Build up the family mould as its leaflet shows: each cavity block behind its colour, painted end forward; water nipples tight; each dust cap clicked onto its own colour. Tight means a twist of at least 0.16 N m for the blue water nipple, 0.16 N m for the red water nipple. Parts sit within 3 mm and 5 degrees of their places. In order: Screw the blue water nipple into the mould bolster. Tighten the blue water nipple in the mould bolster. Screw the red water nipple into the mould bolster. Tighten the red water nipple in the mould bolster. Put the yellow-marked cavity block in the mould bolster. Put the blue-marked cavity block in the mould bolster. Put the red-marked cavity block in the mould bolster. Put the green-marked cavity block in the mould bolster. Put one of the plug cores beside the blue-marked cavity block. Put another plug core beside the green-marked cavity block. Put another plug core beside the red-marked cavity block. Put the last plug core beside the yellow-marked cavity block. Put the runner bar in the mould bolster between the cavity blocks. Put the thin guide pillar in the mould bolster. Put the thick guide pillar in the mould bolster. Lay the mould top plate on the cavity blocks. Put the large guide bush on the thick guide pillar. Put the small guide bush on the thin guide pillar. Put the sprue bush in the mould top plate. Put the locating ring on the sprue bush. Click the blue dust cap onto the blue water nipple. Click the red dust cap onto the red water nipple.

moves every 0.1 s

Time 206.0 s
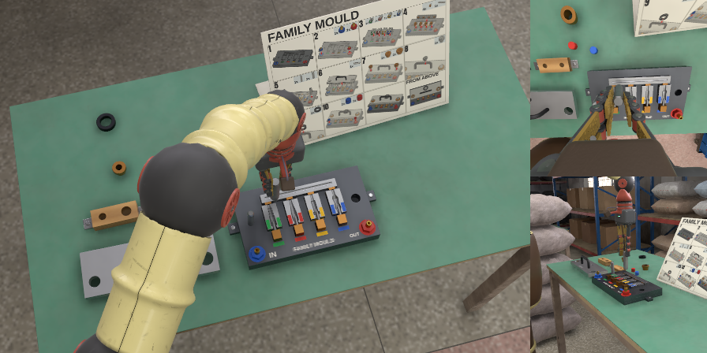C566 R513823391499600499597501524018e482679323

R566498503
R566499504
R564500504
R559503503
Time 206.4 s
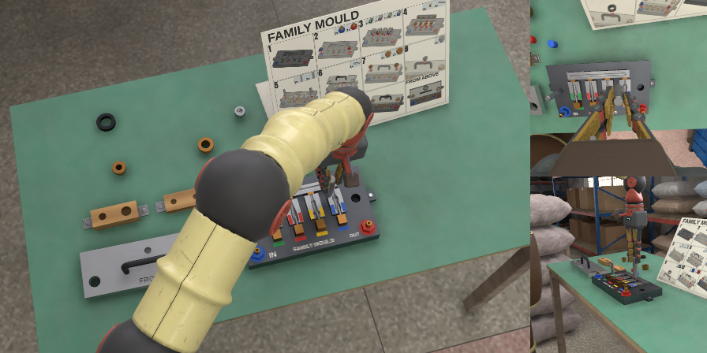C566 R541823392499600499597501524018e497687325

R542509501
R524513500
R509509500
hold
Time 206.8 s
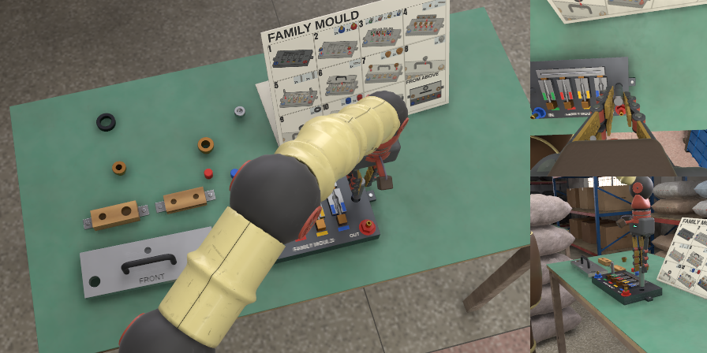C566 R554828393500600499597500524018e504693327

R499498499
hold
hold
hold
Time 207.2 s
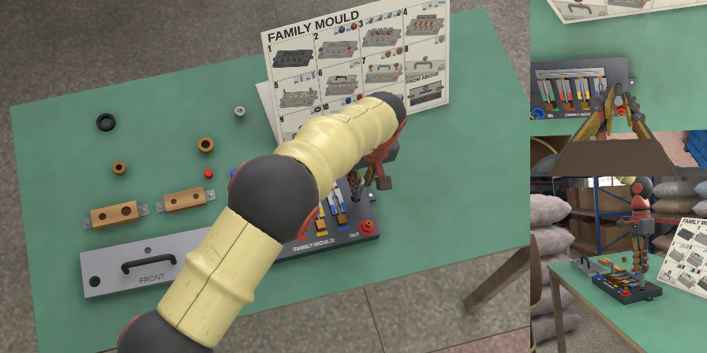C566 R554828393500600500597500524018e504693327

R500502498
R500507498
R500509498
R501509498
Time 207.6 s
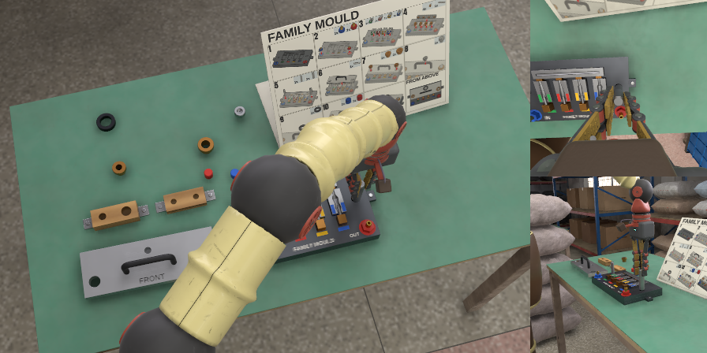C566 R554832393500600499597500524018e505695328

R500511498
R500513498
R500507499
R500500499
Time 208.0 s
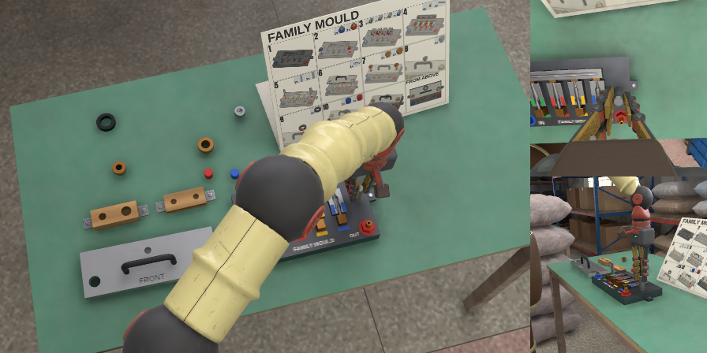C566 R554837393500600499597500524018e506698329

hold
hold
R500499499500500500513
hold
hold
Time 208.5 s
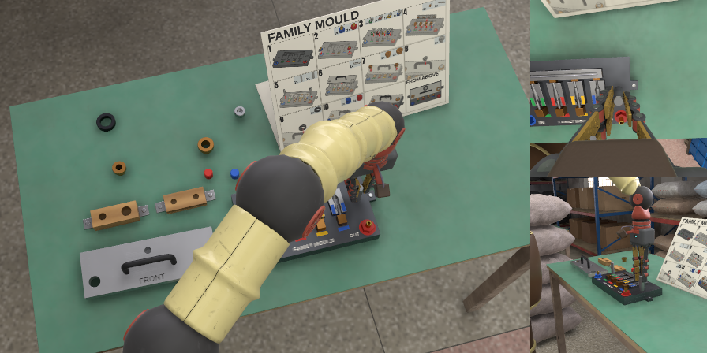C566 R554837393500600499597500524020e506699329

hold
hold
hold
hold
hold
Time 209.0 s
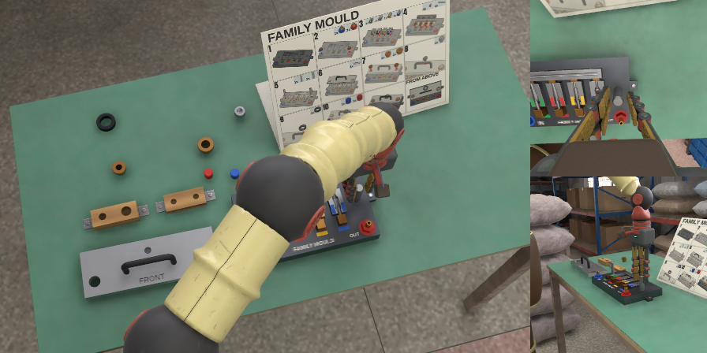C566 R554837393500600499597500524031e506699329

R500486498
R498475497500499500540
R486468494501494500540
R470471489500489500540
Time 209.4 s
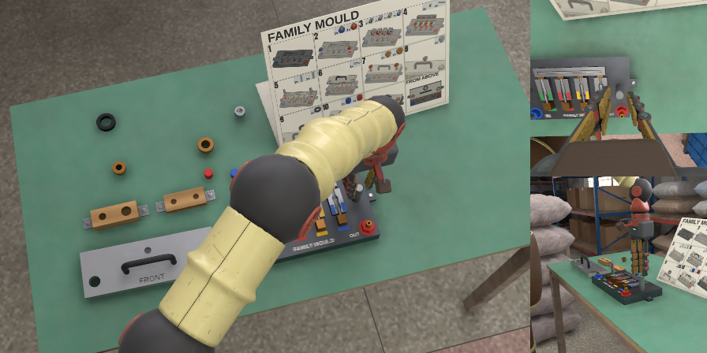C566 R552829392500600500596500528031e503692326

R457479485500484500540
R449491482500480500540
R446499480499479501540
R446499481499479501540
